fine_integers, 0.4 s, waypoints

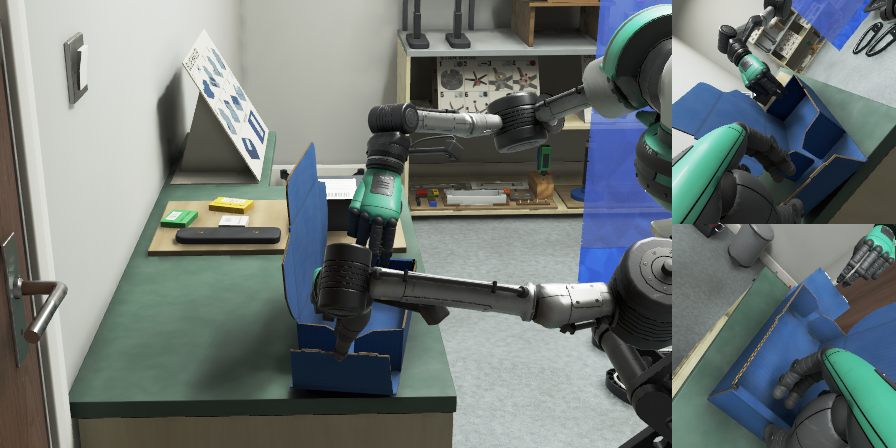R 511 -85 74, 15 -8 -99, 13 99 -6, 24, tips 16 26 125, 24 67 125, 5 65 125, -10 41 61, -22 40 56. L 571 249 102, 19 -34 -92, 22 93 -29, 24, tips 15 -28 124, 23 -66 125, 6 -67 125, -10 -40 66, -21 -39 60. Base. Camera 591 1396 682, -1 -94 -35, -100 1 -1
51121,-8534,7438,1830,29810,-1055,2447,1576,2631,12468,2353,6678,12501,547,6478,12481,-985,4133,6143,-2158,3970,5577,57143,24912,10196,2711,28690,-4737,2384,1548,-2768,12358,2338,-6631,12503,640,-6672,12487,-1008,-4045,6574,-2109,-3926,5960,0,0,0

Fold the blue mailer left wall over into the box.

52421,-1143,8049,2643,29953,-270,2383,1566,2653,12485,2356,6539,12479,606,6627,12561,-978,3968,6627,-2158,3970,5877,57087,24191,7624,2712,28684,-4763,2569,1460,-2606,12478,2417,-6682,12530,641,-6726,12513,-1007,-4068,6646,-2103,-3935,5929,1,9,6
